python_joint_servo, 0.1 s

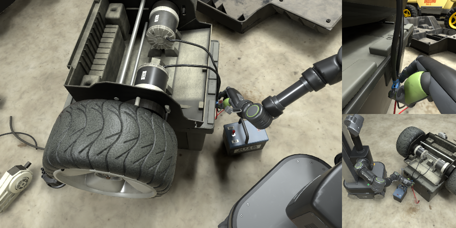R joints 102 49 44 120 13 64 -11, 523 -110 219, 52 40 -76, 65 -76 5, 9, tips 18 32 114, 21 63 112, 7 51 61, -12 48 55, -26 45 51. Torso joints 136. Camera 172 295 1119, 42 -23 -88, -63 -77 -10
arm.servo_j([1.776, 0.862, 0.775, 2.098, 0.235, 1.125, -0.185])
arm.gripper.move(0.009)
arm.move_thumb(0.018, 0.032, 0.114)
arm.move_index(0.021, 0.063, 0.112)
arm.move_middle(0.007, 0.051, 0.061)
arm.move_ring(-0.012, 0.048, 0.055)
arm.move_little(-0.026, 0.045, 0.051)
torso.move(0.136)

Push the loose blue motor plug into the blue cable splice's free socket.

arm.servo_j([1.781, 0.854, 0.786, 2.101, 0.274, 1.135, -0.224])
arm.gripper.move(0.000)
arm.move_thumb(0.021, 0.054, 0.105)
arm.move_index(0.022, 0.048, 0.108)
arm.move_ring(-0.012, 0.047, 0.055)
